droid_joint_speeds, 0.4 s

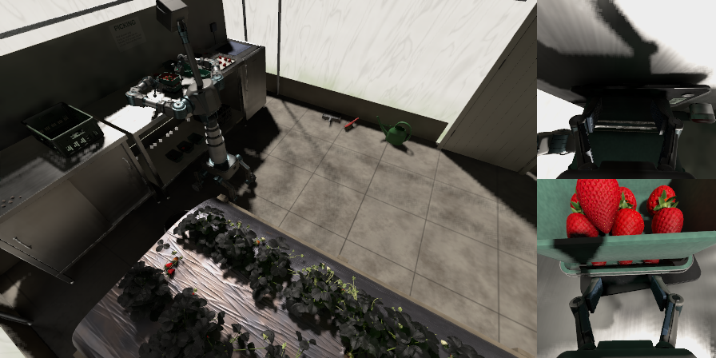R joints 95 52 -81 74 -50 83 -74, 576 -242 222, -8 70 -71, 100 10 -1, 76. L joints 109 22 -101 88 122 -42 149, 557 -93 223, 6 -71 -70, 100 9 0, 76. Torso joints 247. Base. Camera -1263 1242 1360, 32 -57 -76, -87 -49 -1

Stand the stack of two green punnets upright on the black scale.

[0.13, 0.24, 0.09, 0.08, 0.06, 0.26, 0.03, 0.21, 0.21, 0.34, 0.05, 0.42, 0.00, -0.08, 0.18, 0.21, 0.000, 0.000, 0.000, 0.000]
